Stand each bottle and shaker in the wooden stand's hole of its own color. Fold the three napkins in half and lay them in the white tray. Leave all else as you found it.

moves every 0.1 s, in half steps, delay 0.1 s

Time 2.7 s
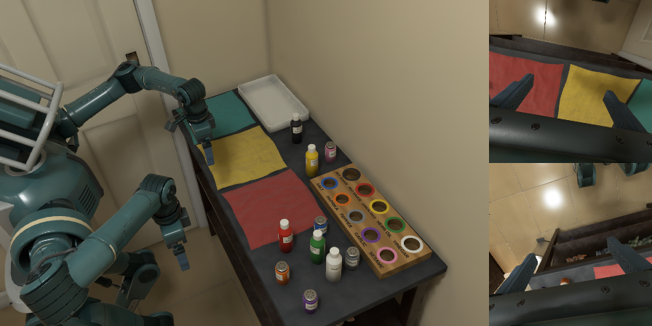C543 R433727416500600499464501593110e403659349 L444728504499600500465500593110e389687554

hold
R500494500 L500494500
R500480500e500482500 L500480500e500482500
R500464500e500464500 L500464500e500464500
R500454500e500456500 L500454500e500456500
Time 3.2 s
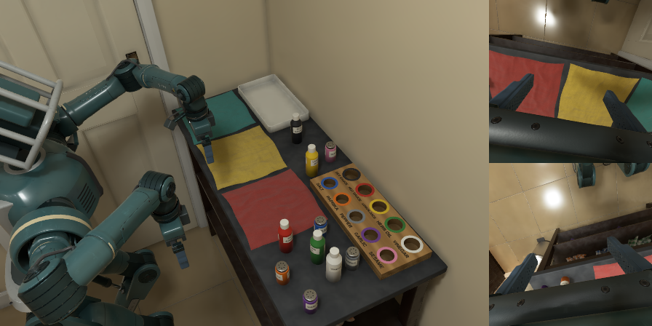C543 R433724416500600499464501593110e403657349 L444725504499600500465500594110e389685554

R500452500e498456499 L500452500e500454500
R500454500e500456500 L500454500e500456500
R500466500e502458501 L500466500e499460502
R500482500e504472501 L500482500e499474502
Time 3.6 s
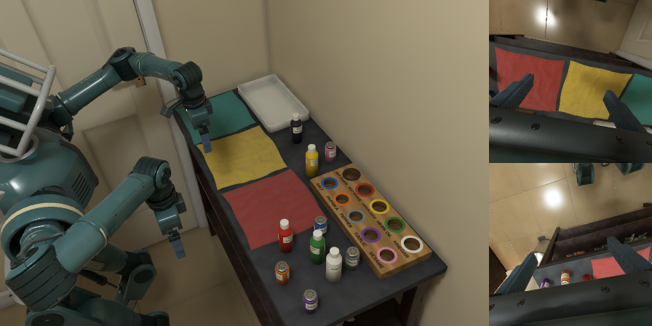C543 R433713416500600499464501593110e403647349 L444714504499600500465500594110e389675553

hold
hold
hold
hold
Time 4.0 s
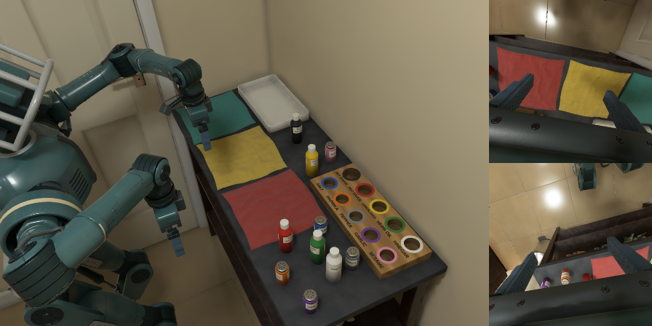C543 R433712416500600499464501593110e404644349 L444713504499600500464500593110e389672554

hold
B505500500
B518501502
B534502503
B545502504
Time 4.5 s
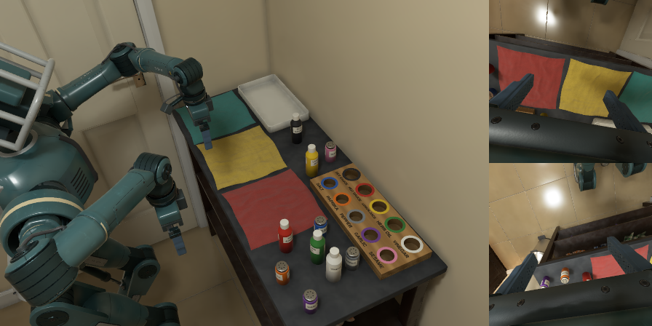C543 R435712417501600500464501593110e407644350 L446713505500600500464500593110e392672555

B547502504
B539502504
B525501503
hold
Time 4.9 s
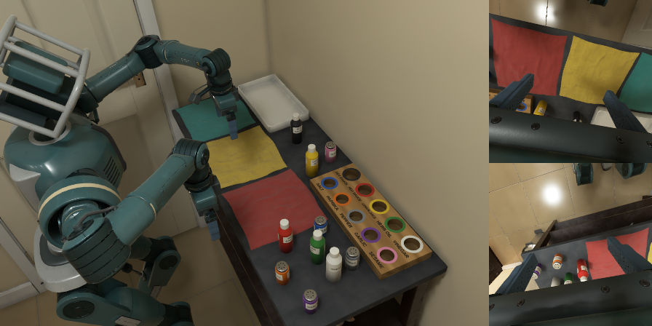C543 R455712427500600499462501593110e425644359 L464714515499600500463500593110e409672564

B500500500
B499500500
B502500500
B503501500
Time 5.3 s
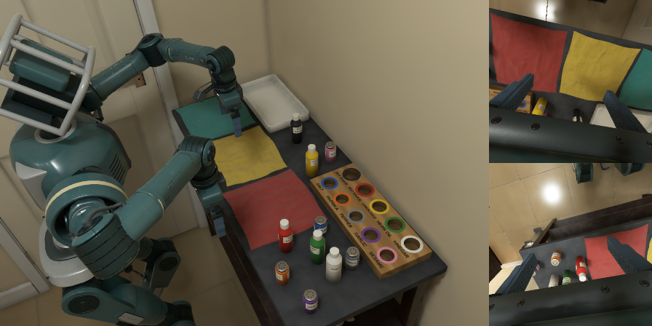C543 R456712428500600499462501593110e428644360 L466713516499600500463500593110e411672565

B505501500
B506500501
B506500501
B506500500
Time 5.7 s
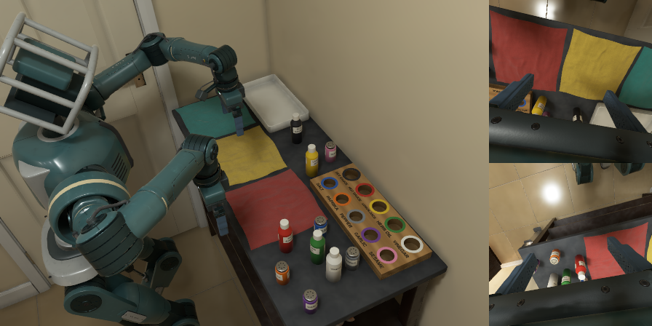C543 R458712429500600499462501593110e430644361 L467713517499600500463500593110e412672566

B507500500
B508500501
B509501501
B509501501
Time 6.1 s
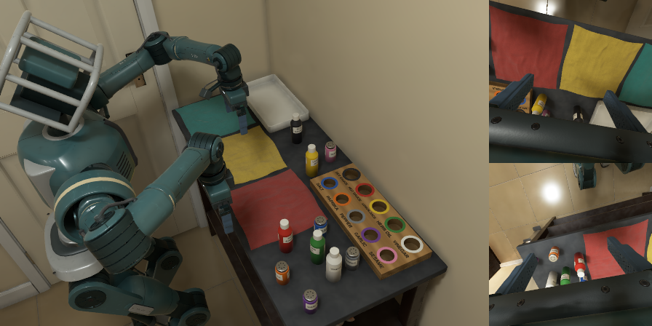C543 R461712430500600499462501592110e433644362 L470713518499600500463500593110e415672567

B510500501
B510500501
B510501501
B510501501
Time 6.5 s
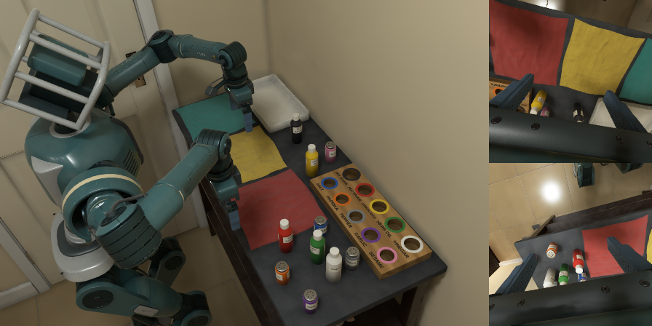C543 R465712432500600499462501592110e437644364 L474713520499600500462500593110e418672569

B510500501
B511500501
B511501501
B510501501
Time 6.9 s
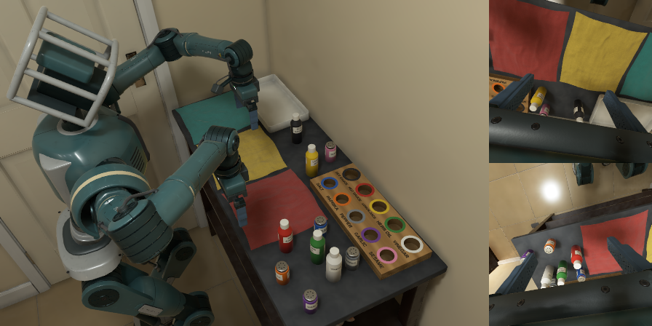C543 R469712435500600499461501592110e442644367 L478713523499600500462500593110e422672571

B510500501
B510500501
B510500501
B509501501
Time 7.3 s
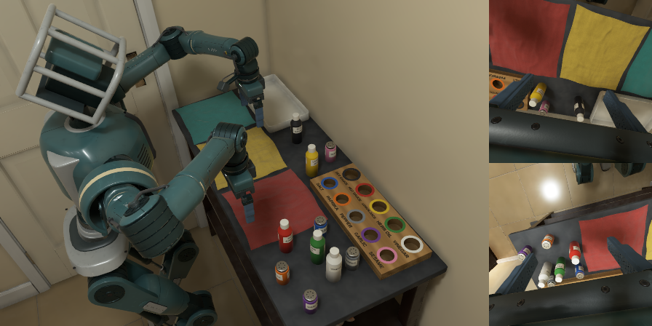C543 R474712437500600499461501592110e446644369 L482713525499600500462500592110e426672573

B508501501
B508500500
B508500500
B507500501
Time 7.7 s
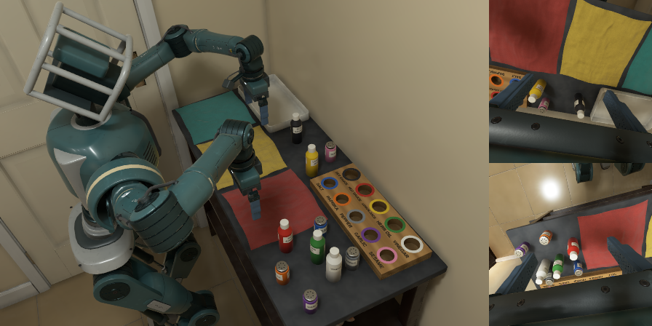C543 R477712439500600499461501592110e450644371 L485713527499600500462500592110e429672575

B506500501
B505501501
B504501500
B503500500
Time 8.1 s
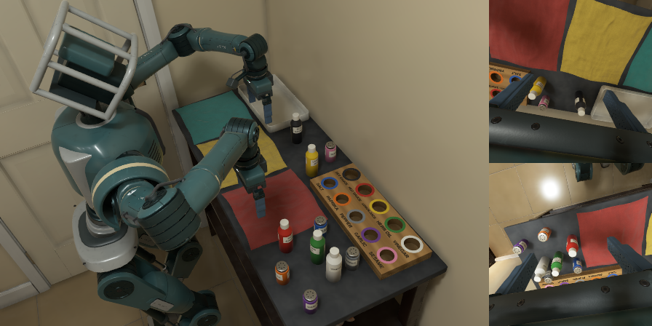C543 R480712440500600499461501592110e452644372 L488713528499600500461500592110e432672576

B503500500
hold
hold
hold
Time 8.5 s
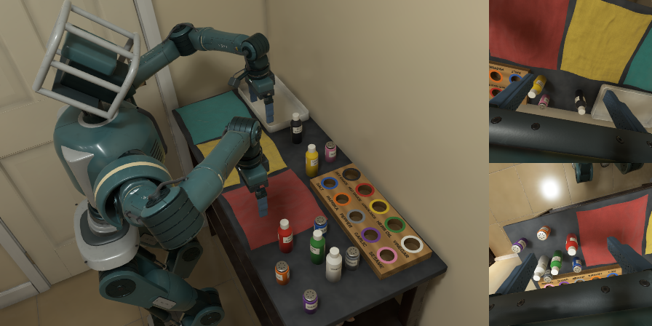C543 R481712441500600499461501592110e454644373 L489713529499600500461500592110e433672577

hold
hold
hold
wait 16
R503500495501500498500
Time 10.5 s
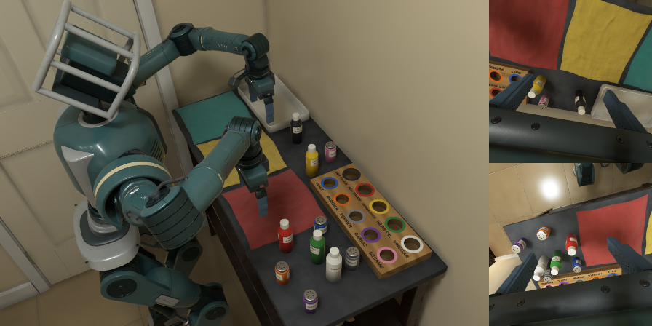C543 R481712441500600499461501592110e453644373 L489713529499600500461500592110e433672577

R508500488502502497500
R512502482503504495500e484506487
R517502478503504495500e480508482
R519502474504504493500e480518475
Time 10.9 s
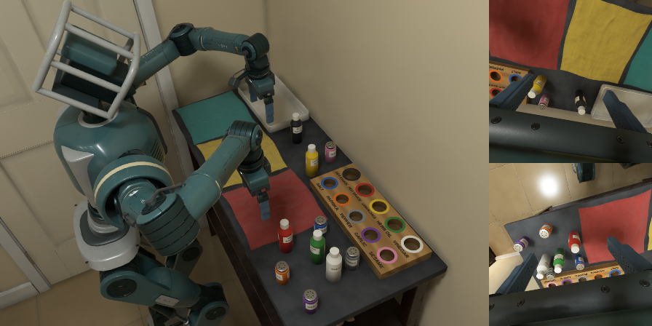C543 R483712438503600501462500593110e452645370 L489713529499600500461500592110e433672577

R521506468505504492500e476524470
R522508467507504490500e474530466
R522512467508502488500e474538466
R522516469508502488500e477544466
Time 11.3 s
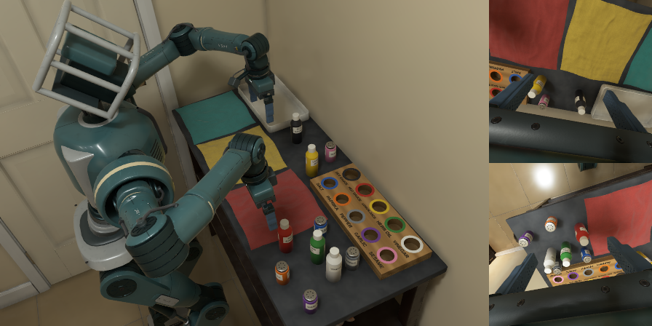C543 R488714431510599506465497594110e447651364 L489713529499600500461500592110e433672577

R521520475509500489500e483548472
R521524483509496489500e486550474
R518526490509492489500e492560476
R517526499508490491500e500564478
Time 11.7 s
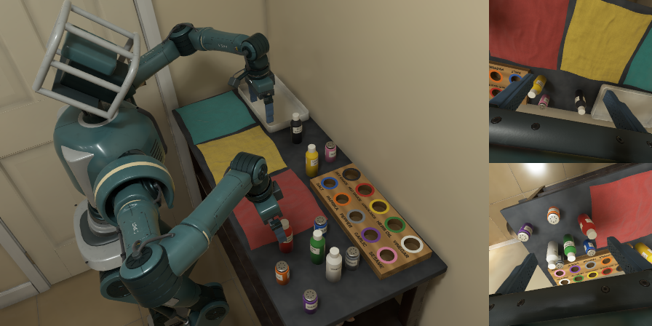C543 R492718426518597514463493593110e442662357 L489713529499600500461500592110e433672577

R516528508507488490500e506556487
R515528517507486490500e513556494
R513526528508484488500e517558497
R514522533506482487500e522550503
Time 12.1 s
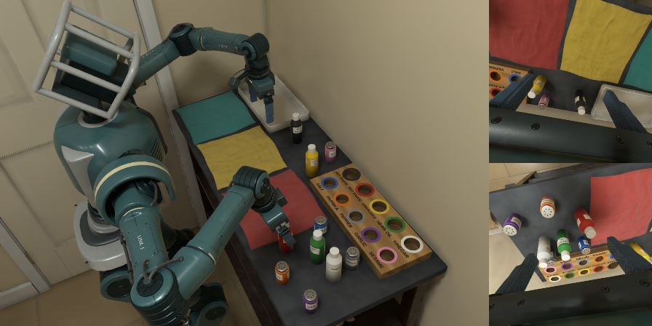C543 R496724429523595523453491588110e443675353 L489713529499600500461500592110e433672577

R512518537503480488500e529540507
R508516539502480489500e529534510
R508512539500480488500
R507510536499482490500
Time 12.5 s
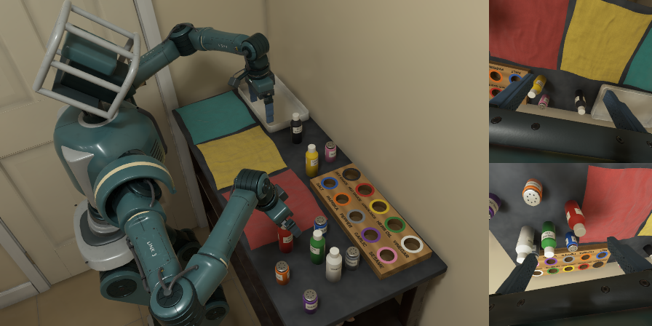C543 R498728438528592529439493579110e449685355 L489713529499600500461500592110e433672577

R505506532499484490500e524516511
R504504527499486490500e518506509 Le498496499
R503502521500490493500e516504508
R503500517501492496500e513506509
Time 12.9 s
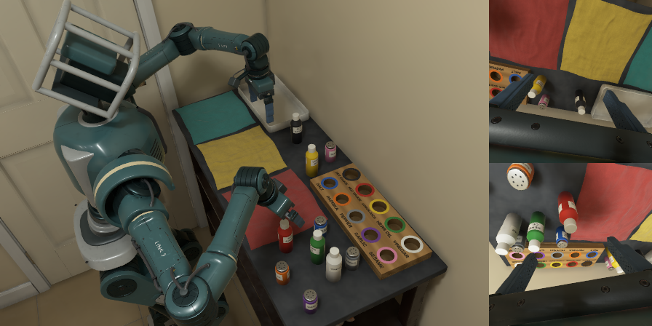C543 R500729444531590532430499571110e454689357 L489713529499600500461499592110e433671577

R501502510499496497500e508502503
hold
hold
hold
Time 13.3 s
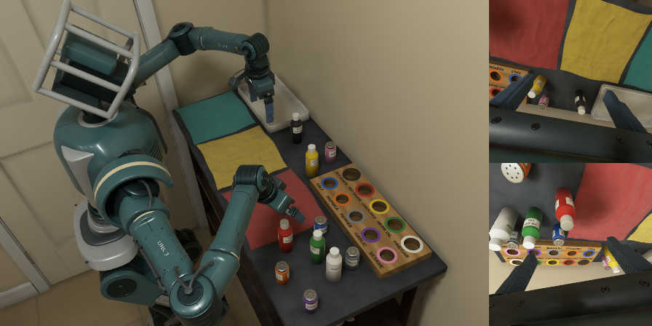C543 R500730446532589533428500570110e456689359 L489713529499600500461500592110e433671577

L496500502500496500500
R500502500500500500494 L491500506500492500500
R500504500 L487500513500488500500
R500508500501500498487 L483500515500482500500
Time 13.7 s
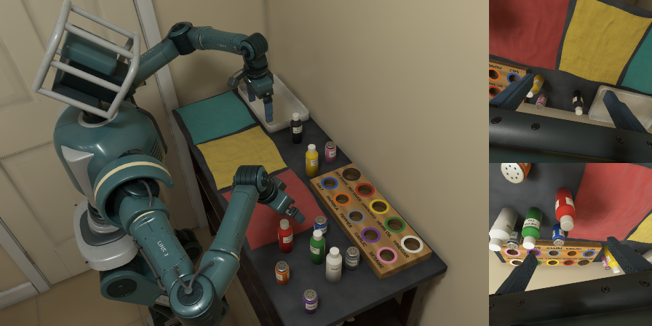C543 R500730446532589533428500570106e456690358 L488713530499600500458500591110e432671578

R502510501 L478500519500478500500
R502510501501500498494 L473500523500474500496
R500512500504500498500 L470500524500472500500
R500514500504500498494 L470500524500470500497
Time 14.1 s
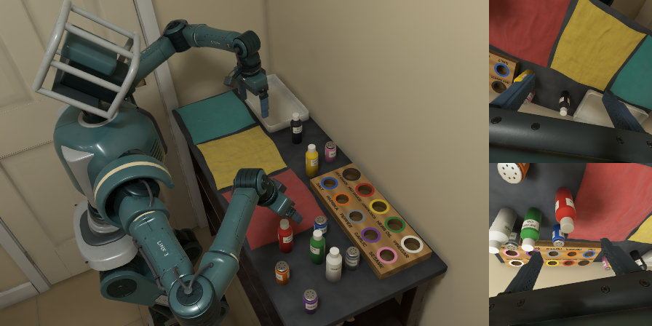C543 R500732446533588534428500570091e456690358 L482713535500600500442500581106e428671583

R502514501 L469500525500470500500
R502514501501500498495 L471500526500470500496
R500516500 L471500526500470500500
R500516500501500498495 L470500524500470500497
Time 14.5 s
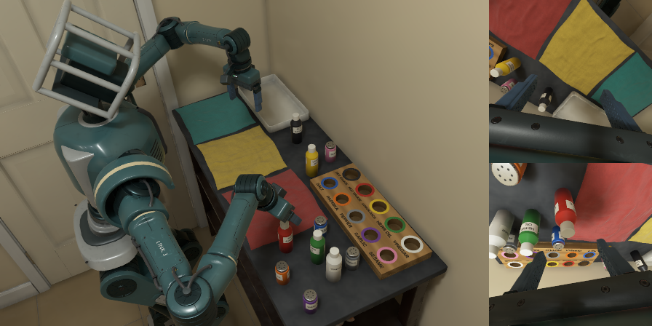C543 R500735446534587535428500570080e454689357 L476713540500600500425500566099e421671589

R500516500 L470500524500472500500
R500518500500500500496 L470500524500472500496
R500518500 L470500524499470502500
R502518501501500498497 L472500525499470502495
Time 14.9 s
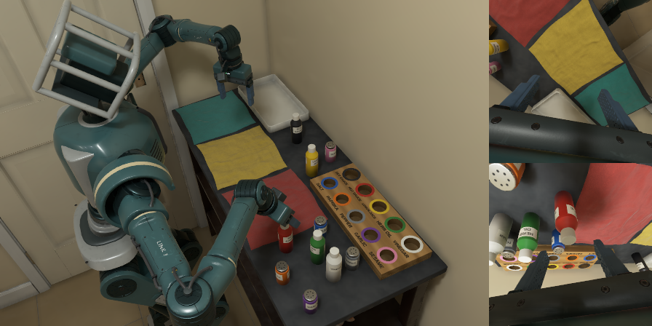C543 R500739447534587536428500570071e454690357 L469713545500600500412500547092e414672594

R502520501 L472500525500470500500
R500520500 L472502525500470500493
R500520500 L472500525500470500500
R500522500499500502495 L472500525500470500492
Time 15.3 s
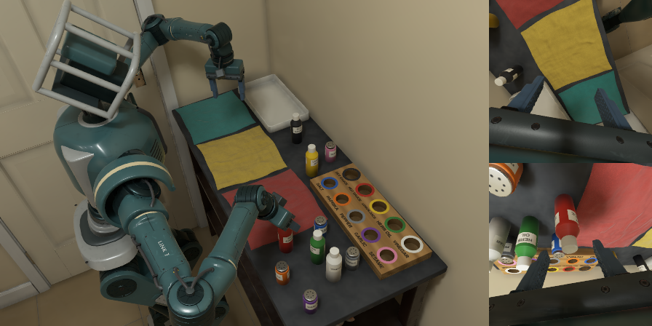C543 R501743447535586536428500570068e454690357 L463713551500600500403500525080e407672598

R500524500 L470500524500470500500
R499524502 L470500524500472500492
R499524502 L473500523500472500500
R500526500500500500497 L473500523499470502494
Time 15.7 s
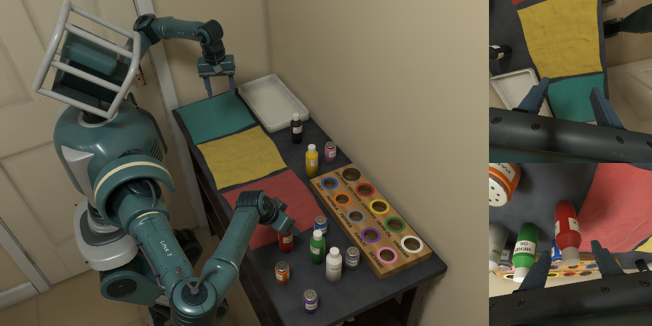C543 R501748447534587536428500570063e455691358 L457713556501600500400501505065e399673602

R500526500 L473500523499470502500
R500526500 L474500521500472500496
R500524500 L475500520500476500500
R500522500 L479500517500478500500
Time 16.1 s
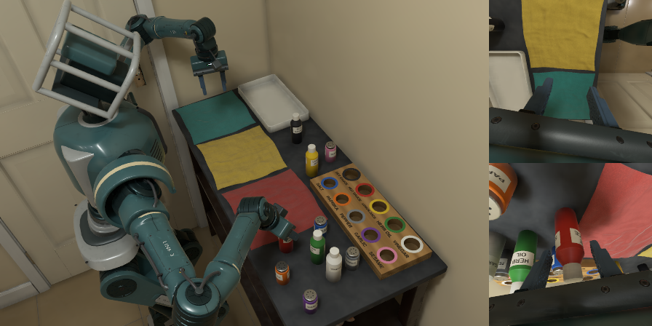C543 R501754447534587536428500570060e455693358 L450713561500600500402500480055e392674605

R498520499 L483500515500480500500
R500518500 L484500513500484500496
R500516500 L486500510500488500500
R500514500 L490500508500488500500
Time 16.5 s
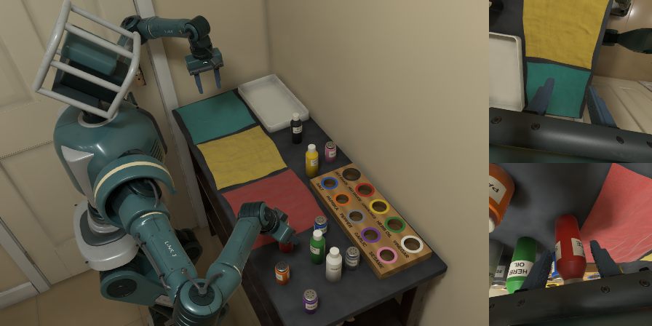C543 R501759447534587536428499570060e456694359 L446713564500600500406500467051e386675606

R500510500 L493500507500492500500
R500506500 L494500506500494500500
hold
hold
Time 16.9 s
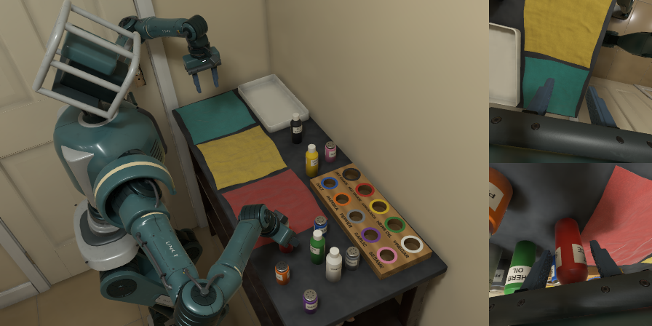C543 R501761447534587536428500570060e456695359 L445713566501600500408500461051e384675607

hold
R500500500500500500497
R500500500500500500497
R500500500500500500497
R500500500500500500497
hold
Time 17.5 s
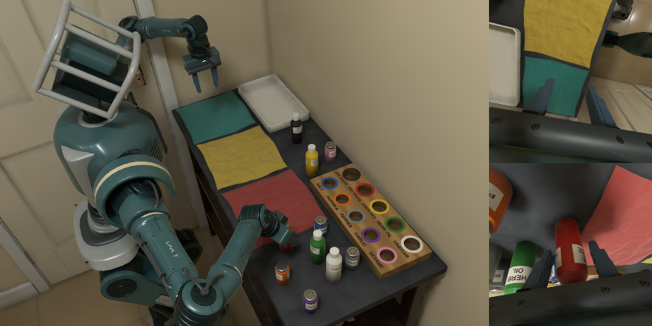C543 R501761447534587536428500570056e456695359 L445713566500600500408500461051e384675607

R500500500500500500497
hold
R500500500500500500497
hold
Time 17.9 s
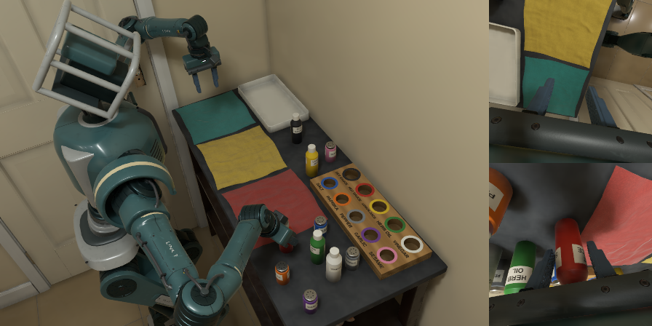C543 R501761447534587536428500570051e456695359 L445713566500600500408500461051e384675607

R500500500500500500497
hold
R500500500500500500497
hold
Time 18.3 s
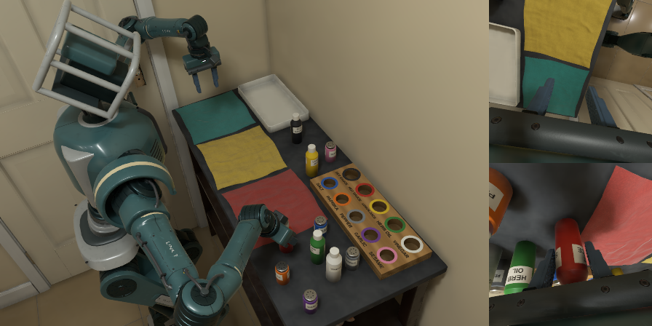C543 R501761447534587536428500570045e456695359 L445713566500600500408500461051e384675607

R500500500500500500497
hold
R500500500500500500497
hold
R500500500500500500497
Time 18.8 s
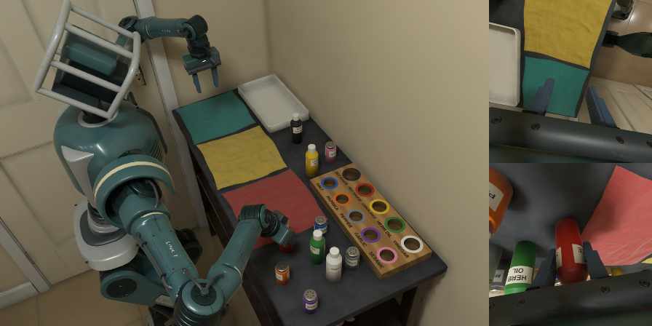C543 R501761447534587536428500570039e456695359 L445713566500600500408500461051e384675607

R500500500500500500497
R500500500500500500497
R500500500500500500497
R500500500500500500497
R500500500500500500497
R500494500500500500497
R500482500500500500497
R503466502501500498497
R507454504500500500497
R513444513500502500497
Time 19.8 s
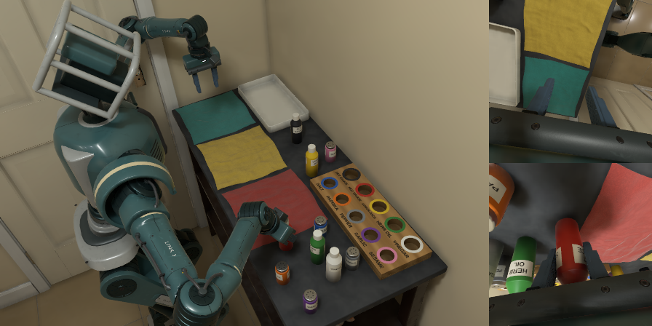C543 R501757447535587536428500570039e456694359 L445713566500600500408500461051e384675607

R523436527500504500497
R535436537500508500497
R549446546500510500497e559522548
R557462552500512500500 Le498494499
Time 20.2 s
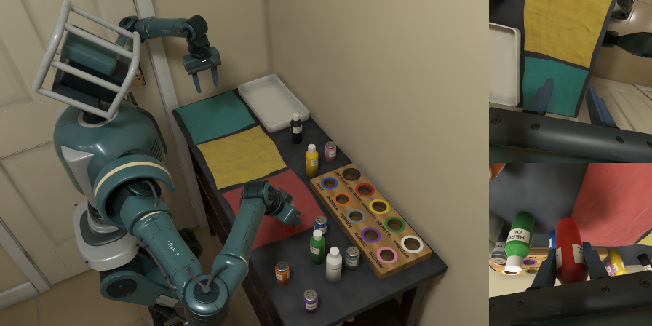C543 R506744452536587535431500572039e461696362 L445713566500600500408500461051e384675607

R564480556500514500500
R569494555501516498500
R571500552501516498500
R571500552500514500497
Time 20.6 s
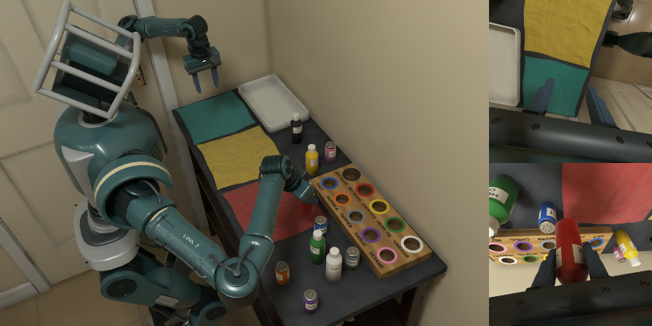C543 R520738464539587531438500579039e475702377 L445713566500600500408500461051e383675607

R573500550500514500497
R575502547499514497497
R576504545499514497497
R574506544501514498497
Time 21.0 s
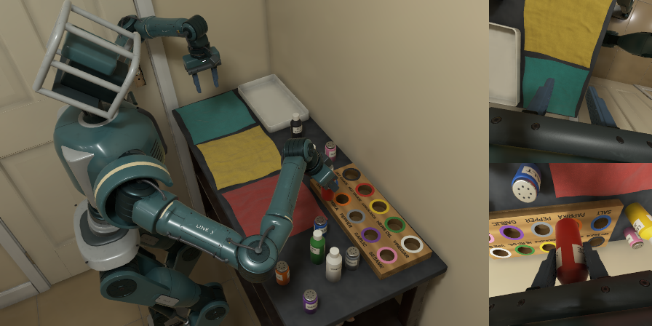C543 R536738475542587526448500585039e485705393 L445713566500600500408500461051e383675607

R572512540501514498497
R568518535501514498497
R563522532500512500497
R555522526498508499497
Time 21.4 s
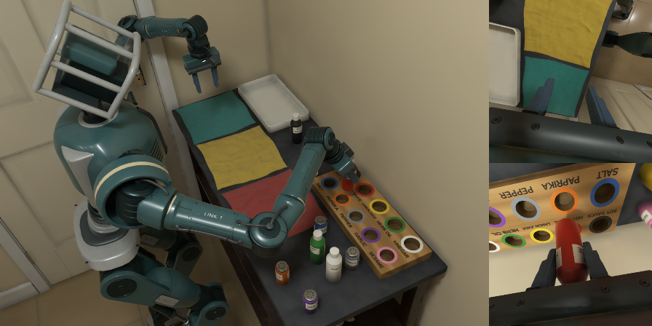C543 R552741485545587522457499590039e490706409 L445713566500600500408500461051e383675607

R543524521499504497497
R533526515501502498497
R523528508501500498497 L500500500
R516526505499500497497
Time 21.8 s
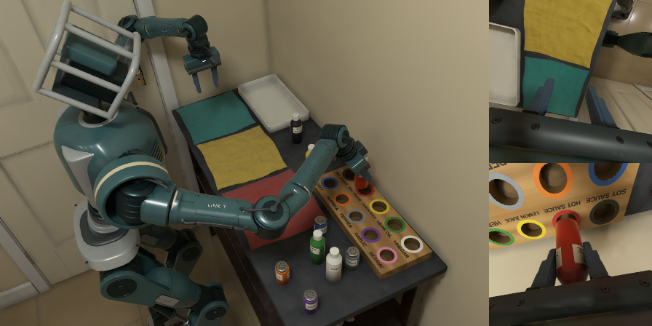C543 R562746490545587519461500592039e492706420 L445713566500600500408500461051e383675607

R509520504499500497497
R504512501500500500500
hold
hold
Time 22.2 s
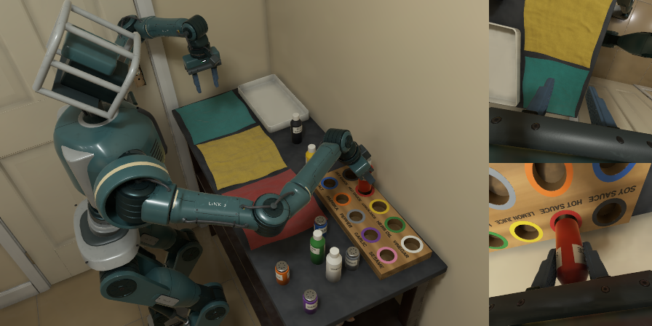C543 R565750491546587519461500592039e491707422 L445713566500600500408500461051e383675607

hold
R502502501
R502504501
R502506501
R500508500
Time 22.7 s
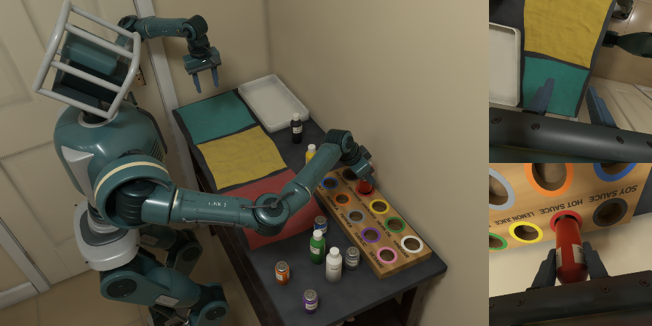C543 R565751491546587519461500592039e491707423 L445713566500600500408500461051e383675607

R500510500
R500512500
R500514500
R500514500
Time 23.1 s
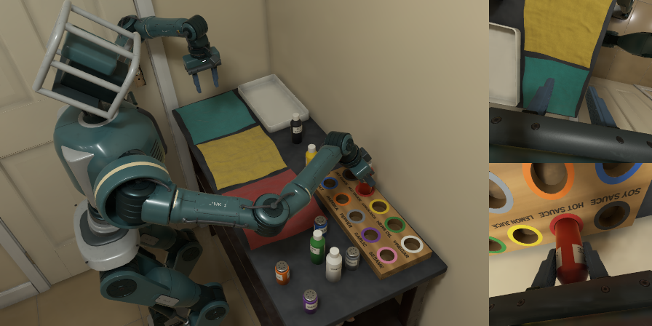C543 R565753491546587519461500592039e491708423 L445713566500600500408500461051e383675607

R500514500
R500516500
R500514500
R500510500
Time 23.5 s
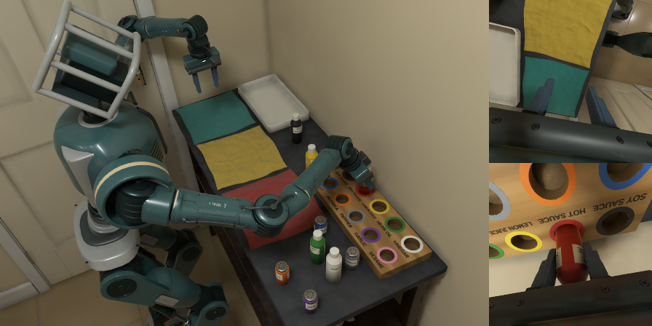C543 R565757491546587519461500592039e491710424 L445713566500600500408500461051e383675607

hold
hold
hold
R498502499500500500517
hold
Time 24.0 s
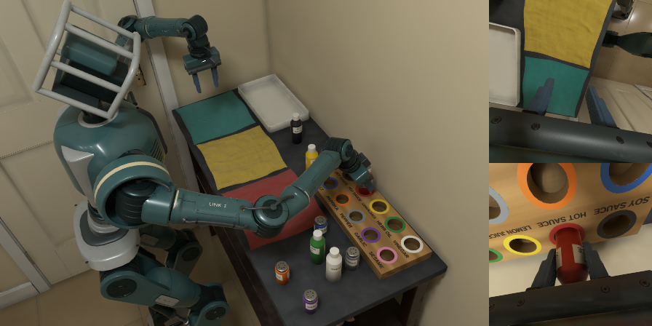C543 R565758491546587520461500592039e491710424 L445713566500600500408500461051e383675607

hold
hold
hold
hold
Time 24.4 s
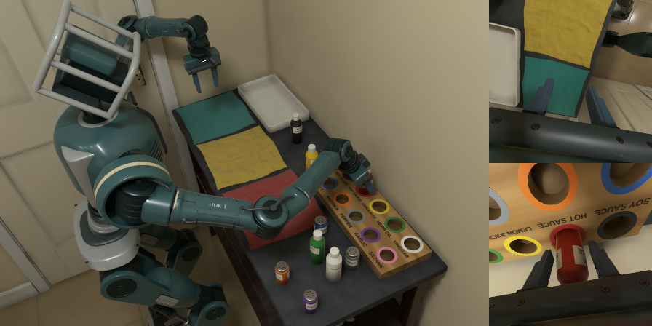C543 R565758491546587520461500592056e491711423 L445713566500600500408500461051e383675607

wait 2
R497490498
R489478495
R481468492
R473460490
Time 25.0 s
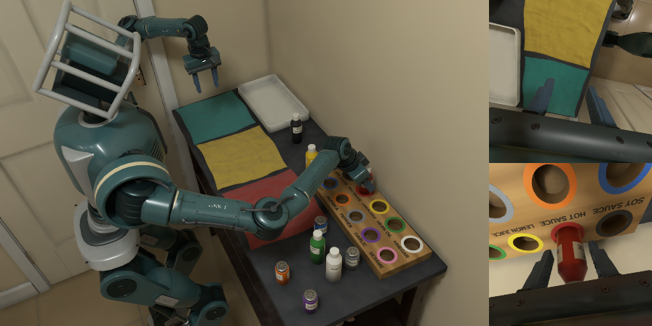C543 R563755490546587520461500592056e491710422 L445713566500600500408500461051e383675607

R465452484500502500500
R457448474500504500500
R455448459500510500500
R457450445500518500500
